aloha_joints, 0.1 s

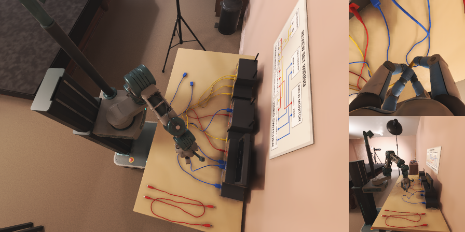R joints -43 87 23 104 -1 52 126, 460 -159 104, 1 0 -100, -98 -18 -1, 3, tips 0 -9 157, 36 0 159, 0 13 159, 8 0 142. Torso joints 573. Base. Camera 506 -336 1064, -13 36 -92, 99 11 -10
[-0.747, 1.526, 0.408, 1.816, -0.010, 0.908, 2.193, 0.02, 0.000, -0.009, 0.157, 0.036, 0.000, 0.159, 0.000, 0.013, 0.159, 0.008, 0.000, 0.142, 0.573, 0.000, 0.000, 0.000]

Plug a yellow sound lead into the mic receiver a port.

[-0.828, 1.481, 0.332, 1.863, 0.003, 0.947, 2.062, 0.00, 0.000, -0.005, 0.154, 0.036, 0.000, 0.159, 0.000, 0.010, 0.157, 0.007, 0.000, 0.143, 0.573, 0.000, 0.000, 0.000]
